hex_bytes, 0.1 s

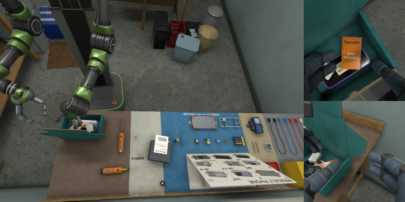R -474 770 228, 49 50 -71, -80 -7 -60, 45, tips 0 -32 146, 12 30 146, -12 30 146. L -339 849 231, -19 95 -24, -78 1 63, 58, tips 0 38 146, 12 -37 147, -12 -37 147. Base. Camera 958, 11 91 41, 99 -12 0

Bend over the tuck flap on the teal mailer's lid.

80B82E896800800800A518008008008008008008008008008137FD7CE83A85C86B854800800800800800800800800800800800800
